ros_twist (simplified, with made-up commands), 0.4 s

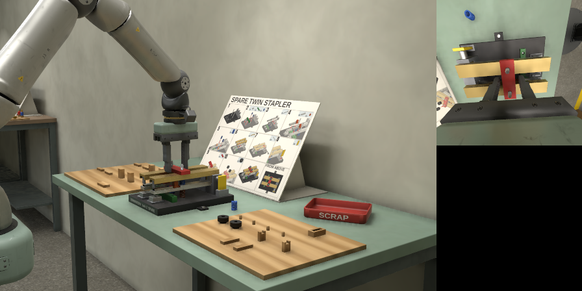R 565 112 100, 0 0 -100, -100 0 0, 41. Base. Camera -118 -1070 373, 56 81 -16, 82 -57 0

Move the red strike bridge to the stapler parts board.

twist: {linear: {x: 0.000, y: 0.000, z: -0.010}, angular: {x: 0.00, y: 0.00, z: 0.00}}
gripper: {position: 0.001}
cmd_vel: {linear: {x: 0.000, y: 0.000}, angular: {z: 0.000}}
